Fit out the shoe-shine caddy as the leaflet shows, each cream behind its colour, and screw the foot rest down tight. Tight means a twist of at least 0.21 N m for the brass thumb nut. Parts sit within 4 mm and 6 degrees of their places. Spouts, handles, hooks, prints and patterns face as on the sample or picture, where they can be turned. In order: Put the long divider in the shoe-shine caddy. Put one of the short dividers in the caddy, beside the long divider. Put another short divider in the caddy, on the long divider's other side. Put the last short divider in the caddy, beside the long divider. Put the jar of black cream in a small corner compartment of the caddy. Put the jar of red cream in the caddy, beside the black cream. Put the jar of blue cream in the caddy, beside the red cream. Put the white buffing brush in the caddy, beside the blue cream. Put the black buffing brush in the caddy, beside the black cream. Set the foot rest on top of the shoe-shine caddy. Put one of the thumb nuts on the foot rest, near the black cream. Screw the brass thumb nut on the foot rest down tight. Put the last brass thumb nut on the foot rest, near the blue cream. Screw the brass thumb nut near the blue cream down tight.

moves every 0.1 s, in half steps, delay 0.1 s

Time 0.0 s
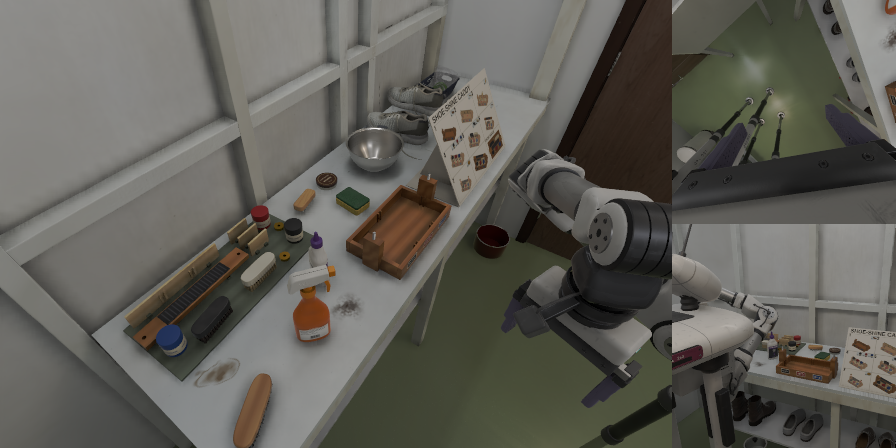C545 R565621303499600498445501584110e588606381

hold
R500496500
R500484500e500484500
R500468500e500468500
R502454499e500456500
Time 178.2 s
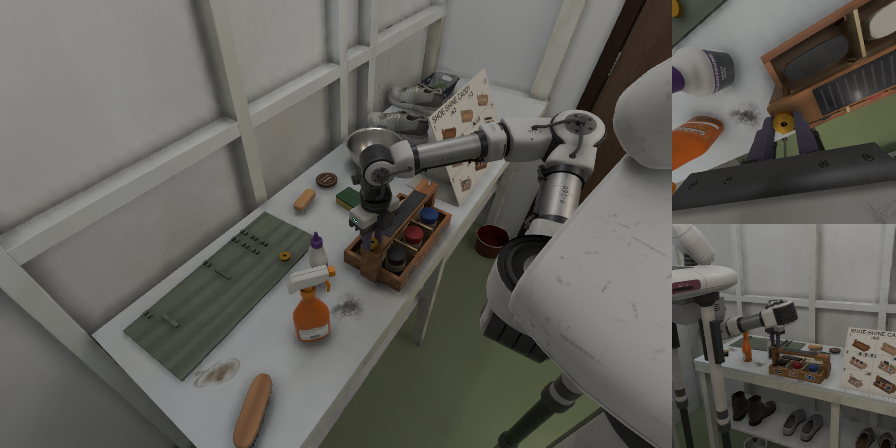C545 R516668399501600500584499555027e605597399

R501500503503610499500e499506502
R501500503503610499500
R501500503503610499500e497490498
R501500503503610499500e502502501
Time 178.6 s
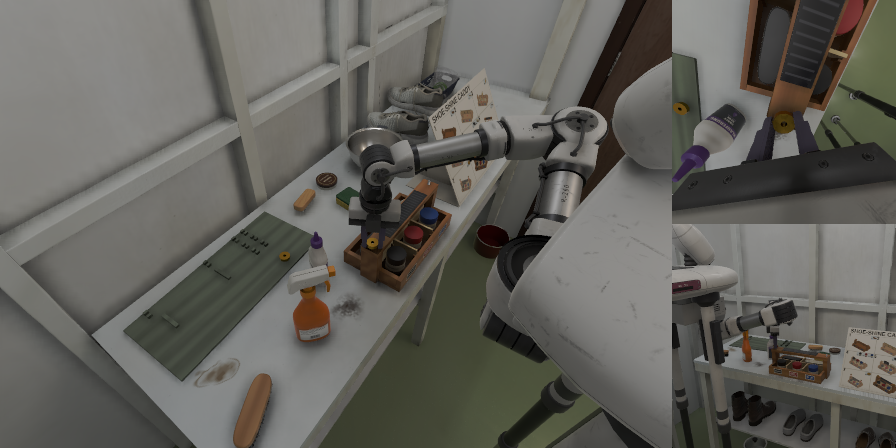C545 R516668399501600500599499487027e605596399

R501500503500610500500
R501500503500608500512e496484495
R501500503501588498500
R501500503501564498500
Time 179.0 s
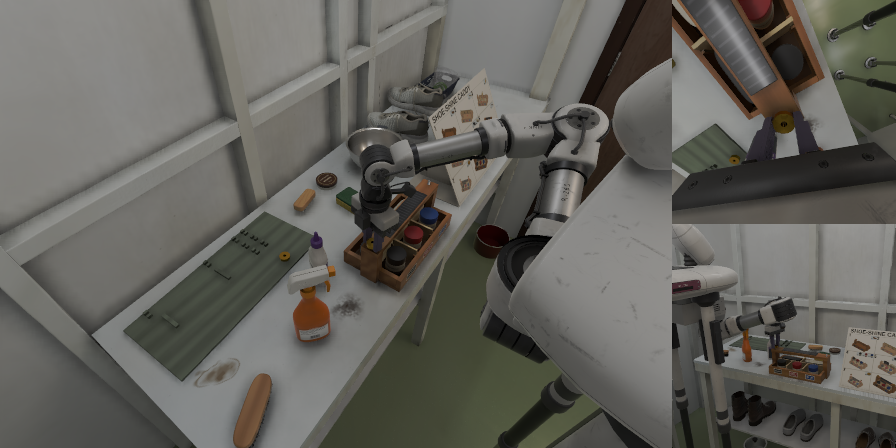C545 R516668399501600500552500415027e605594398

R501500503502534501500
R500500500500512500500
R501500498
hold
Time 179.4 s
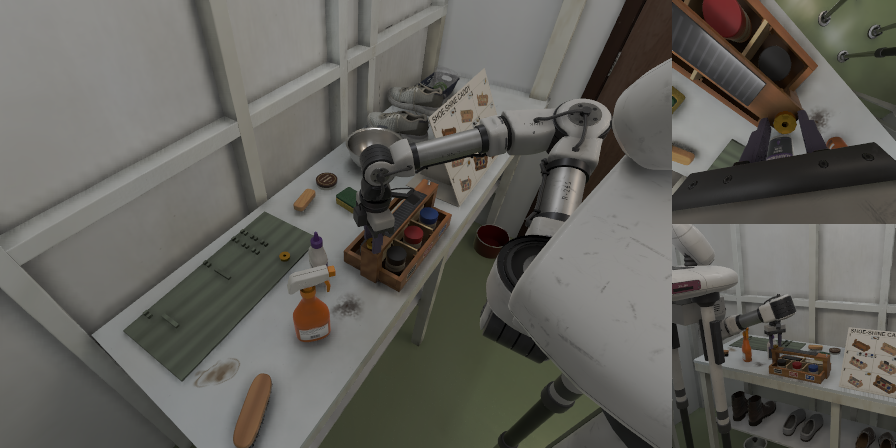C545 R516668400501600501532500405039e604591397

hold
hold
R500500500500484500500
R500500500500464500500
R500500500500434500500
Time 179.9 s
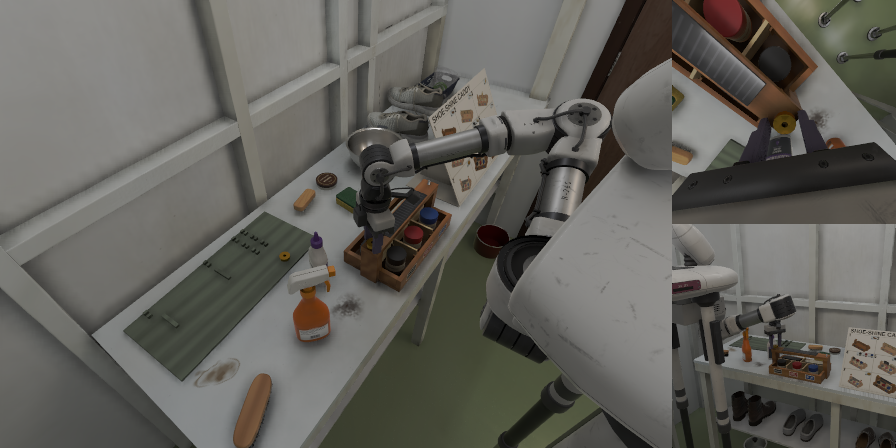C545 R516668400501600501536500407039e604592397

R500500500500406500500
R500500500500394500500e505536510
R500500500500392500500
R500500500500390500500
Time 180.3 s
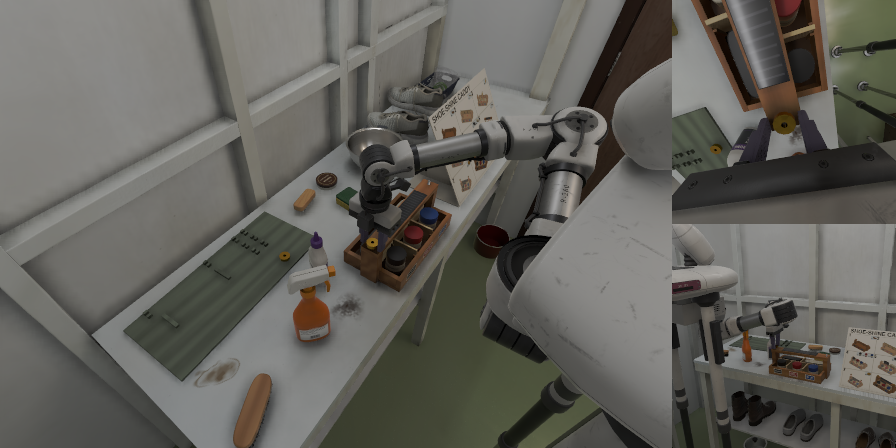C545 R516668400501600501583500445039e605597399

R500500500500390500500
R500500500500390500500
R500502500500390500500
R500500500500390500500e500534507
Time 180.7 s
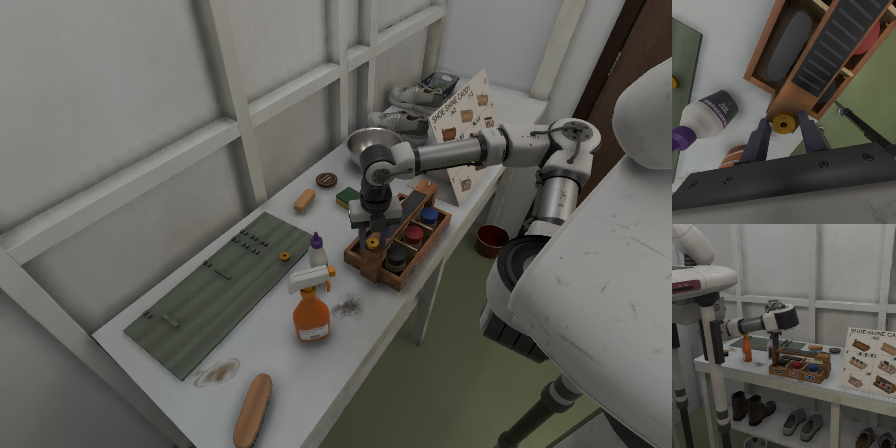C545 R516668400501600501597499523039e606603400

R498500499500390500500
R500500500500390500500
R500500500501390498500
R500500500501390498500
